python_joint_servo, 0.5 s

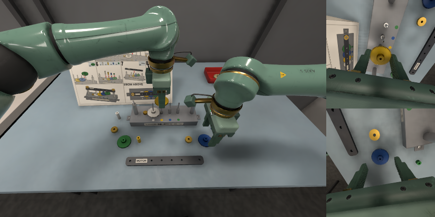R joints 106 52 -90 135 -125 110 144, 399 -190 53, -1 0 -100, 99 -12 -1, 64. L joints 115 2 -91 79 135 -111 16, 521 -49 110, 0 0 -100, -99 12 0, 46. Torso joints 185. Base. Head -8 49. Camera 216 -11 413, 65 -9 -75, -14 -99 0
right.servo_j([1.847, 0.916, -1.566, 2.350, -2.180, 1.912, 2.512])
right.gripper.move(0.064)
left.servo_j([2.009, 0.039, -1.595, 1.382, 2.356, -1.929, 0.272])
left.gripper.move(0.046)
torso.move(0.185)
base.move(0.000, 0.000, 0.000)
head.move(-0.139, 0.854)

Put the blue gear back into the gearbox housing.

right.servo_j([1.755, 0.914, -1.616, 2.346, -2.274, 1.845, 2.546])
left.servo_j([1.992, 0.040, -1.600, 1.387, 2.334, -1.916, 0.269])
left.gripper.move(0.036)
